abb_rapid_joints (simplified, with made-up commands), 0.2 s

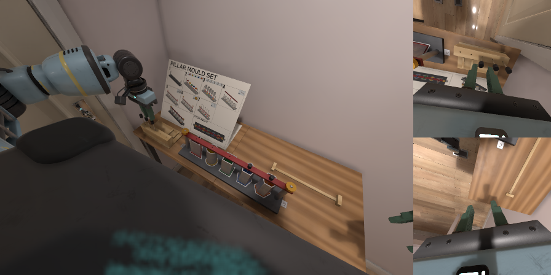R joints 116 72 -93 132 -83 93 -55, 339 -310 211, 0 0 -100, 91 41 0, 38. L joints 106 80 -94 107 90 -87 22, 404 459 150, -1 -1 -100, 10 100 -1, 22. Torso joints 485. Base. Head 28 51. Camera 123 36 552, 56 30 -77, 47 -88 0
T_ROB_R: MoveAbsJ [116.0,72.3,-93.2,131.8,-82.6,93.0,-54.7], v10, fine, tool0;
T_ROB_R: g_MoveTo 38.5;
T_ROB_L: MoveAbsJ [105.5,79.9,-93.5,107.2,89.5,-87.0,21.6], v10, fine, tool0;
T_ROB_L: g_MoveTo 21.7;
Set_torso [484.9];
Set_base [0.0,0.0,0.0];
Set_head [28.0,50.8];

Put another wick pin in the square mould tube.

T_ROB_R: MoveAbsJ [115.9,72.3,-93.3,131.8,-82.7,92.9,-54.8], v10, fine, tool0;
T_ROB_L: MoveAbsJ [107.5,79.6,-99.1,107.0,88.9,-83.5,21.8], v150, fine, tool0;
Set_base [0.0,-0.1,0.0];
Set_head [27.9,50.8];
